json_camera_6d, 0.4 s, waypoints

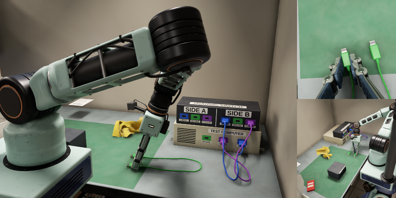R -37 202 902, -33 89 30, 13 -27 95, 17. Base. Camera 1282, -1 -96 -27
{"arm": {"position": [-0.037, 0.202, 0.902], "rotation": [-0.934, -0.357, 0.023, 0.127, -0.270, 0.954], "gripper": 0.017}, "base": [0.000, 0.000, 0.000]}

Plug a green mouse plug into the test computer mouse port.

{"arm": {"position": [-0.017, 0.153, 0.898], "rotation": [-0.889, -0.407, 0.208, 0.330, -0.259, 0.908], "gripper": 0.000}, "base": [0.000, 0.000, 0.000]}
